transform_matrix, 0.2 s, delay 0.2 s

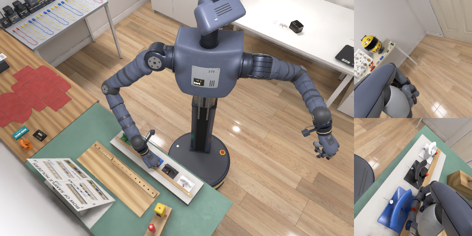R 344 -252 72, -12 -19 -97, 47 85 -22, 0, tips 18 35 106, 19 56 108, 7 43 68, -10 41 61, -21 40 55. L 301 566 343, 0 0 -100, -75 -67 0, 0, tips 21 -44 80, 18 -47 124, 6 -44 74, -10 -40 66, -22 -38 60. Base. Camera 897 37 1444, -53 -12 -84, -17 98 -3
right matrix: -0.872 0.474 -0.124 0.344 0.489 0.852 -0.187 -0.252 0.017 -0.223 -0.975 0.072; gripper: 0.000; thumb: 0.018 0.035 0.106; index: 0.019 0.056 0.108; middle: 0.007 0.043 0.068; ring: -0.010 0.041 0.061; little: -0.021 0.040 0.055
left matrix: 0.665 -0.746 0.005 0.301 -0.746 -0.665 0.000 0.566 0.004 -0.003 -1.000 0.343; gripper: 0.000; thumb: 0.021 -0.044 0.080; index: 0.018 -0.047 0.124; middle: 0.006 -0.044 0.074; ring: -0.010 -0.040 0.066; little: -0.022 -0.038 0.060
base: 0.000 0.000 0.000

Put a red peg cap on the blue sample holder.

right matrix: -0.872 0.472 -0.133 0.344 0.489 0.853 -0.181 -0.252 0.028 -0.223 -0.975 0.070; thumb: 0.018 0.037 0.106; index: 0.019 0.054 0.107; middle: 0.007 0.043 0.069
left thumb: 0.022 -0.044 0.080; index: 0.017 -0.049 0.125; middle: 0.006 -0.043 0.074; ring: -0.010 -0.040 0.067; little: -0.023 -0.039 0.060
